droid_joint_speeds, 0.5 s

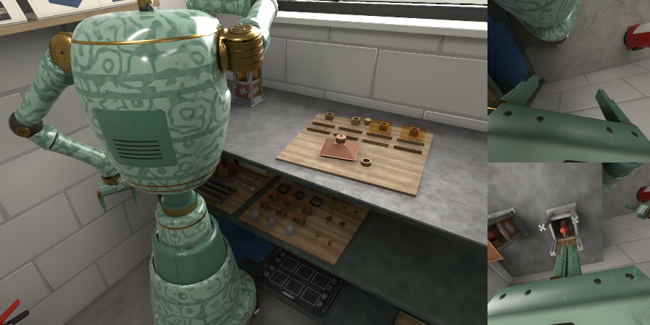R joints 104 10 -92 81 131 -102 41, 487 17 1136, 5 9 -99, -88 47 0, 1. L joints -10 52 -55 97 33 -55 104, 131 325 646, 1 1 -100, -56 83 0, 110. Torso joints 402. Base. Camera -817 -393 1497, 82 16 -54, 16 -99 -6

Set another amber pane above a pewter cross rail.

[-0.02, -0.04, -0.02, -0.04, -0.01, 0.01, 0.01, 1.00, 0.00, 0.00, 0.00, 0.00, 0.00, 0.01, 0.00, 0.00, 0.000, 0.000, 0.000, 0.000]
